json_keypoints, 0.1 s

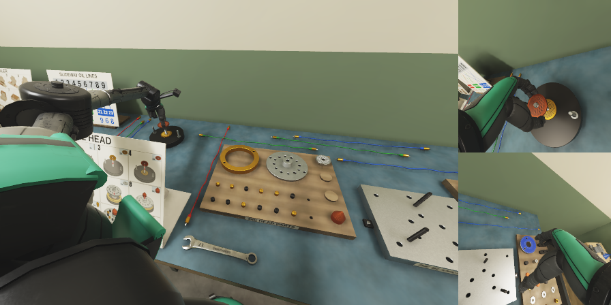R 662 -299 300, 1 0 -100, 99 -17 1, 96, tips 15 -12 123, 21 106 124, 4 106 125, -13 107 122, -28 104 102. L 448 758 92, -3 1 -100, -50 -86 0, 49, tips 15 -15 124, 23 -79 125, 6 -79 125, -10 -43 56, -22 -42 51. Base. Head 38 39. Camera 88 54 517, 58 48 -65, 62 -79 -3
{"right": {"points": [661.1, -298.5, 420.2, 605.1, -288.9, 299.7, 719.4, -308.2, 300.8], "thumb": [15.0, -12.1, 123.1], "index": [21.1, 105.7, 124.2], "middle": [4.0, 106.4, 125.3], "ring": [-12.5, 106.7, 121.6], "little": [-28.1, 104.4, 102.2]}, "left": {"points": [451.5, 756.5, 212.4, 431.2, 728.1, 92.6, 465.8, 787.6, 92.4], "thumb": [14.8, -14.9, 124.1], "index": [23.5, -78.6, 125.0], "middle": [6.5, -78.9, 125.4], "ring": [-9.8, -42.9, 55.8], "little": [-22.1, -41.7, 50.8]}, "base": [0.0, 0.0, 0.000], "head": [0.665, 0.676]}

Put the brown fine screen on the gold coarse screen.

{"right": {"points": [661.0, -299.1, 420.2, 604.9, -289.4, 299.6, 719.3, -308.7, 300.7], "thumb": [14.9, -12.0, 123.1], "index": [21.1, 105.6, 124.2], "ring": [-12.6, 106.7, 121.6], "little": [-28.2, 104.3, 102.2]}, "left": {"points": [451.4, 756.3, 208.0, 434.8, 734.1, 88.1, 462.1, 781.1, 88.0], "thumb": [16.0, -28.8, 122.2], "index": [22.8, -72.5, 124.3], "middle": [6.1, -71.7, 123.1], "ring": [-9.9, -43.1, 55.8], "little": [-21.5, -41.3, 51.6]}, "base": [-0.1, 0.0, 0.000]}
